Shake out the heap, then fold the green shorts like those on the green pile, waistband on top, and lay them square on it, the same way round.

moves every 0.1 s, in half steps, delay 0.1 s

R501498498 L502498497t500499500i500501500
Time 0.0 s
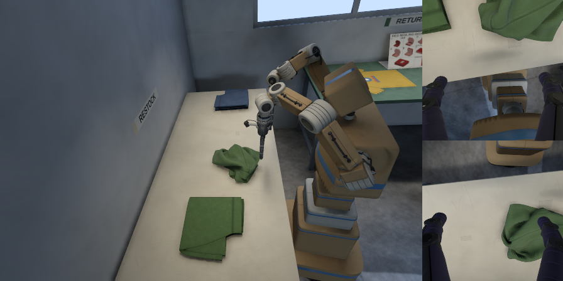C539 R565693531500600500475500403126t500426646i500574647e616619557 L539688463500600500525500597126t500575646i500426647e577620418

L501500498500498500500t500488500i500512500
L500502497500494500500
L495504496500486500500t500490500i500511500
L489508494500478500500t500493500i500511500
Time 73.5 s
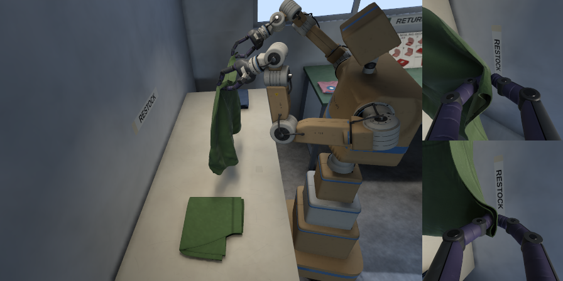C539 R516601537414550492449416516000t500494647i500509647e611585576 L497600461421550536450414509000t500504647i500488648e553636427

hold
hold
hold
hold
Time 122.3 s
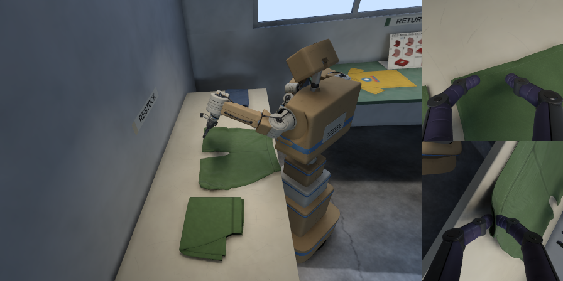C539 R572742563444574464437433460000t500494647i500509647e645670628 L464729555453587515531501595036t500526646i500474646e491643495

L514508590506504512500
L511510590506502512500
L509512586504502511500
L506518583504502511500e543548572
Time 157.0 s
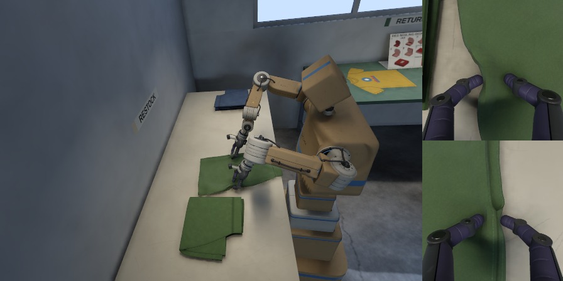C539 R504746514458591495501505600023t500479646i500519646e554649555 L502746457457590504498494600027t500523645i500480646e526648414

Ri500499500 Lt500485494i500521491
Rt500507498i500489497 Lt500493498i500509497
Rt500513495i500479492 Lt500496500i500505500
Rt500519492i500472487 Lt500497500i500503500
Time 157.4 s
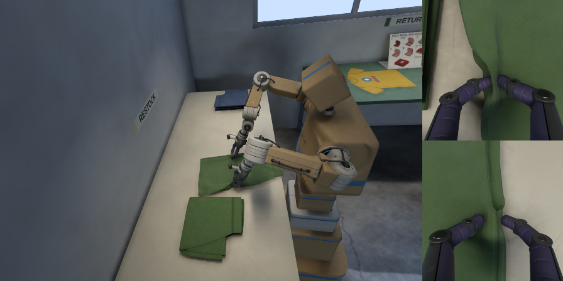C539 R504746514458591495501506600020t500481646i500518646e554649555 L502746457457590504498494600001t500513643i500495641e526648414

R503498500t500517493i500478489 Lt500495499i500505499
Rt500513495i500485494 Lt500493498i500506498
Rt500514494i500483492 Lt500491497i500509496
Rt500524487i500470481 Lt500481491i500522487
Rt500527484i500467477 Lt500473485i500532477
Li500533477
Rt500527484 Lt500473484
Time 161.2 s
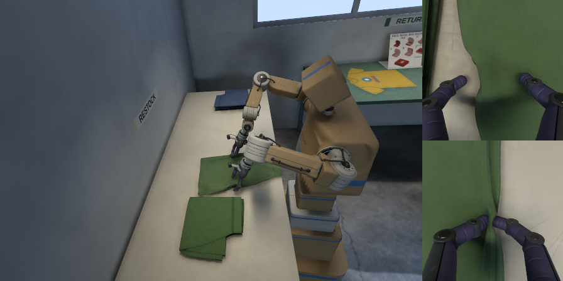C539 R504746514458591495501505600000t500489644i500506643e554649555 L502745458458591503497495600074t500546646i500455646e527648415

L503506500
L503506500
hold
L503506500i500500501
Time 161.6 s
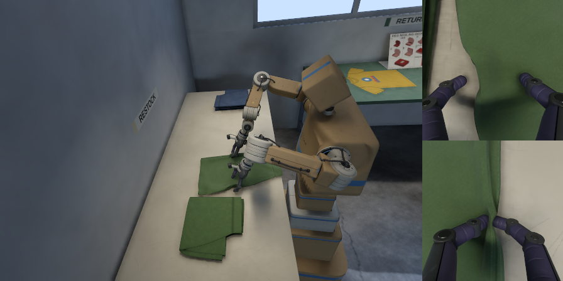C539 R504746514458591495501505600000t500489644i500506643e554649555 L502746458458590503497495600075t500546646i500455646e527649415

hold
hold
Lt500498500i500505501
L503506500t500491500i500514500
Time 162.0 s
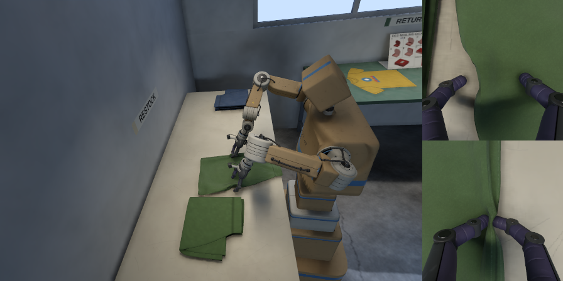C539 R504746514458591495501506600000t500489644i500506643e554649555 L502746458457590502497496600075t500546646i500455646e527649416

L503506502t500480498i500530496
Lt500477496i500536493
L503504502t500474494i500536490
L502502497t500504501i500485504
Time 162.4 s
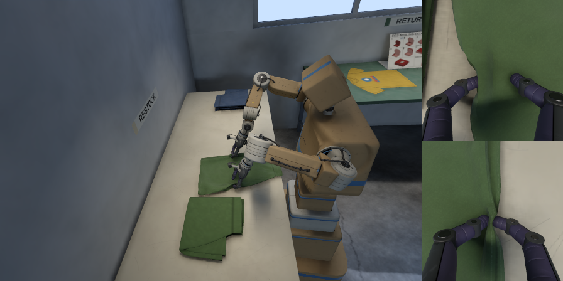C539 R504746514458591495501506600000t500488644i500506643e554649555 L502747460458591503497495600030t500530645i500484642e527650416

L502502497t500513503
L503500500t500519503i500473506
Lt500511502i500485502
Lt500507501i500486502
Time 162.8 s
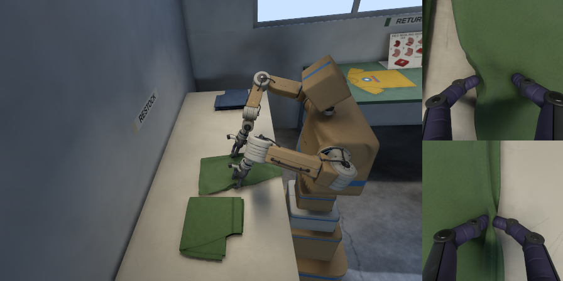C539 R504746514458591495501505600000t500489644i500506643e554649555 L502747460458590504497495600048t500537646i500473645e527649416

Lt500499500i500492502
Lt500496500i500495502
Lt500495500i500496502
Lt500499500i500499502
Lt500494499i500507500
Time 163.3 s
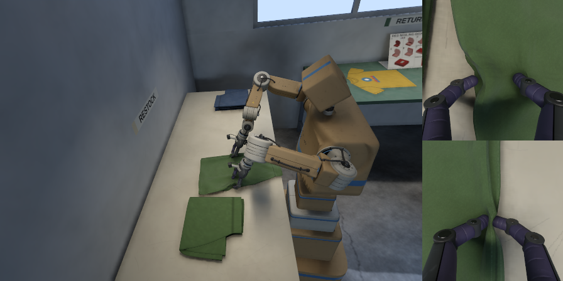C539 R504746514458591495501506600000t500489644i500506643e554649555 L502747460458590503497495600048t500536646i500472645e527649416

Lt500489498i500514498
Lt500486497i500517496
Lt500485496i500519494
Lt500490498i500509498
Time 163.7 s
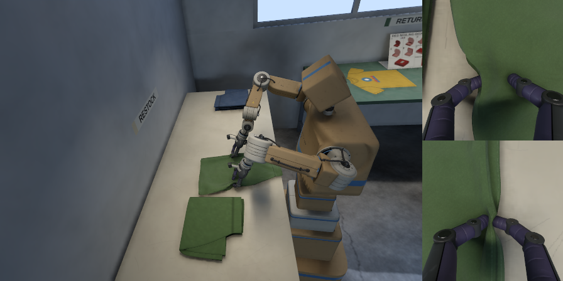C539 R504746514458591495501506600000t500489644i500506643e554649555 L502747460458591504497495600025t500527644i500485643e527650416

Lt500495500i500501501
Li500497503
Lt500499501i500494503
Lt500502501i500488503
Lt500504501i500484503
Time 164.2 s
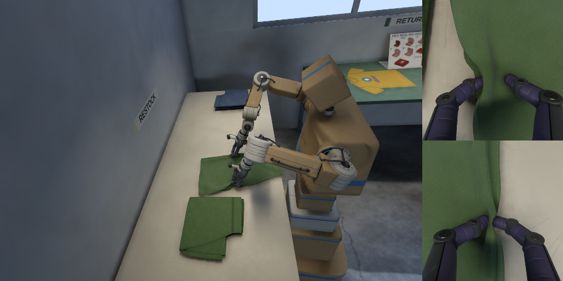C539 R504746514458591495501506600000t500489644i500506643e554649555 L502747460458590504497494600020t500524645i500487644e527650416

Lt500504501i500485502
Lt500504501i500486502
Lt500504502i500486503
Lt500504502i500486503
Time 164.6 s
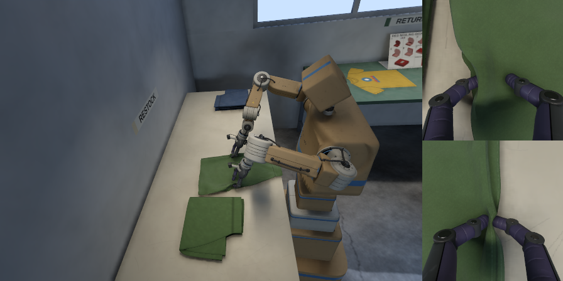C539 R504746514458591495501506600000t500489644i500506643e554649555 L502747460458590504497495600032t500526645i500478645e527649416

Lt500502501i500493502
Lt500497499i500502500
Lt500492498i500509498
Lt500486496i500519494
Lt500477492i500529488
Lt500473489i500531484
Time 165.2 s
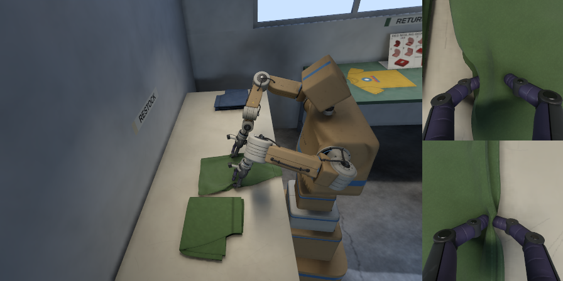C539 R504746514458591495501506600000t500489644i500506643e554649555 L502747460458590504497494600020t500523645i500486643e527650416

Lt500483493i500517492
Lt500486496i500512496
Lt500491498i500506499
Lt500505503i500490506
L501500496t500501501i500496504
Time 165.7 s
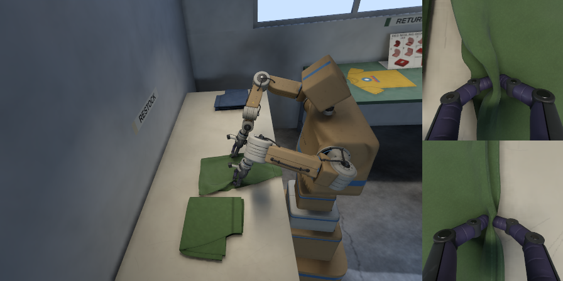C539 R504746514458591495501506600000t500488644i500506643e554649555 L502747460458591504497494600002t500514644i500496641e527650416

L501500496t500497499i500502500
Lt500493498i500510496
Lt500490497i500513495
L501500496t500481492i500522487
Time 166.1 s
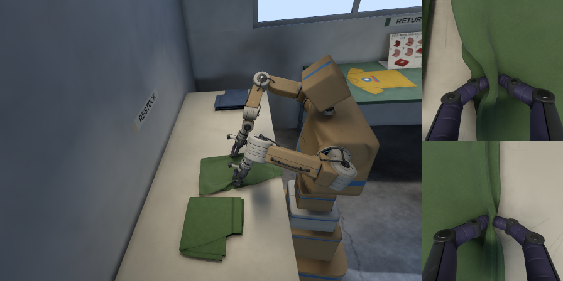C539 R504746514458591495501506600000t500488644i500506643e554649555 L502747460458591504497494600003t500515644i500496643e527649416

Lt500473485i500532477
Lt500472485i500533476
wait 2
L502494494
L502490494t500473485
L501488496t500486493i500518489
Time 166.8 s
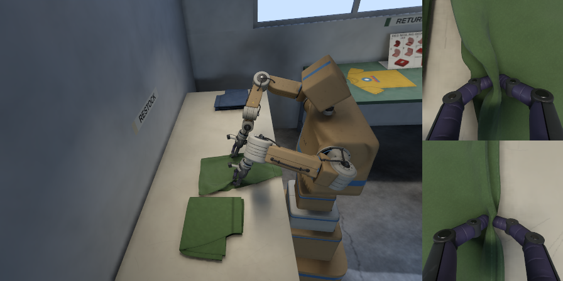C539 R504746514458591495501506600000t500488644i500506643e554649555 L502746460458591504497494600001t500513644i500496643e527649416

L501488496t500512501i500485502
L501492496498500499500t500532502i500460504
L501496496500500497500t500535501i500454503
L501496498499500494500t500523500i500467501
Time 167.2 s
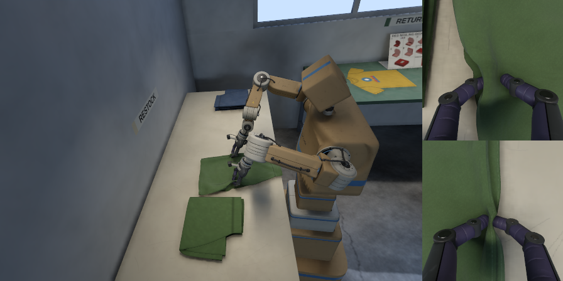C539 R504746514458591495501505600000t500489644i500506643e554649555 L502745460458591503497495600025t500526646i500484645e527648416

L500496500500500490500t500508499i500486499
L500496500500500487500t500501500i500497500
L501496498498500486500
L501496498498502486500
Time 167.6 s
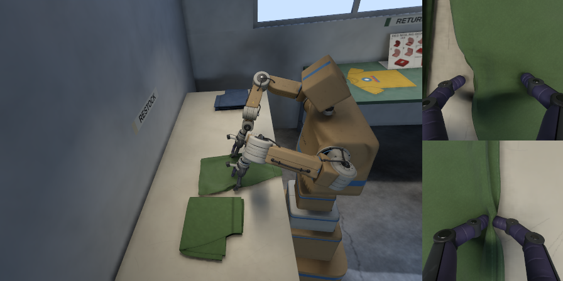C539 R504746514458591495501505600000t500489644i500506643e554649555 L502745460464593503497496600079t500548646i500453646e527648414

L500496500500502484500t500499500
L498496499500500484500
L500496497500500487500
L501498498500500487500
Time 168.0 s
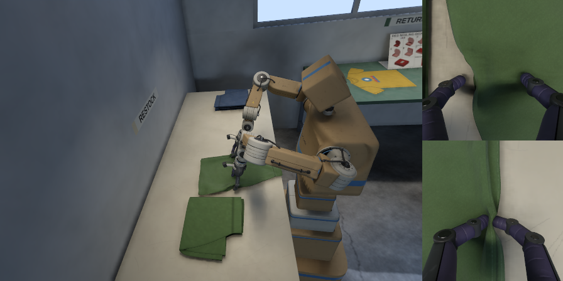C539 R504746514458591495501505600000t500489644i500506643e554649555 L502744460475597502497497600078t500548646i500453647e526648412

L501498498498500486500
L500496500498500486500
L498496499498502486500
L500496497500502484500
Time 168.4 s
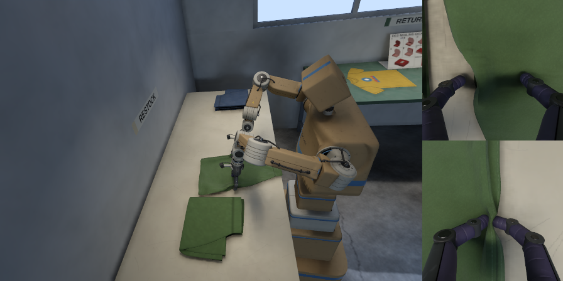C539 R504746514458591495501505600000t500489644i500506643e554649555 L502744460485599502497498600078t500548646i500453647e526649412

L501496498501500486500
L501496498500500487500
L501498498499500489500
L500498500
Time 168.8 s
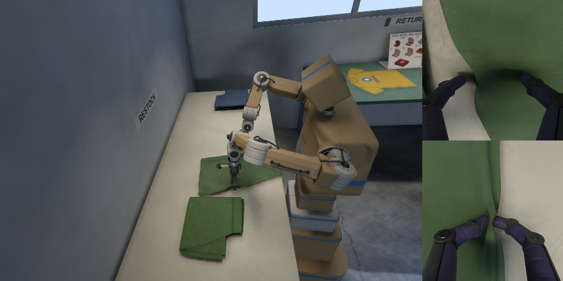C539 R504746514458591495501505600000t500489644i500506643e554649555 L502744459496600501498498600078t500548646i500453647e526650414

L501498498500500497500
L501500498
L501504498
L503508500
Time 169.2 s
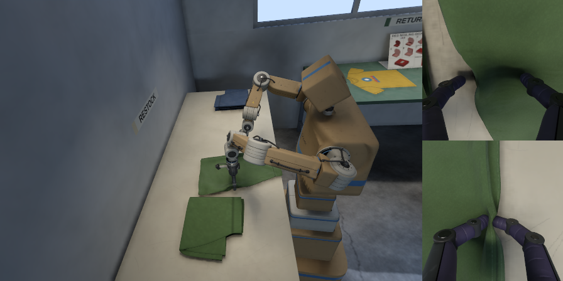C539 R504746514458591495501505600000t500489644i500506643e554649555 L501744459500600501498499600078t500548646i500453647e526651415

L504506498
L502504497
L501502498
hold
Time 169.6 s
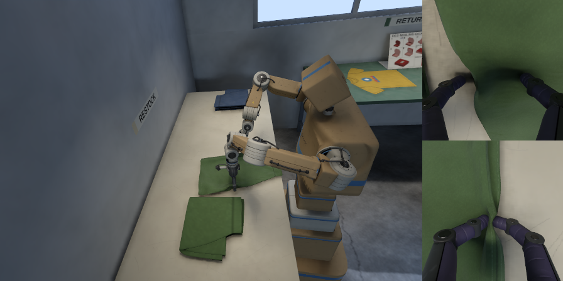C539 R504746514458591495501505600000t500489644i500506643e554649555 L501746459500600501498499600078t500548646i500453647e526652415

hold
L504502498
Lt500500501
L503504500
L501506498
